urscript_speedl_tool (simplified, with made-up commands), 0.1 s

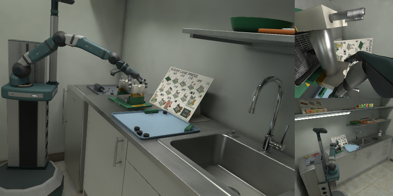R -21 328 1533, 44 73 -53, 78 -2 63, 96, tips 15 -15 122, 21 107 124, 4 106 125. Base. Camera 1371, 3 25 97, 99 -12 0

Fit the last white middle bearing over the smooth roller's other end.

speedl(in_tool([0.002, 0.000, -0.160, -0.03, 0.12, 0.02]), a=5)
rq_move(0)
set_thumb([0.000, 0.000, 0.000])
set_index([0.002, -0.012, 0.001])
set_middle([0.000, 0.000, 0.000])
set_base([0.000, 0.000, 0.00])
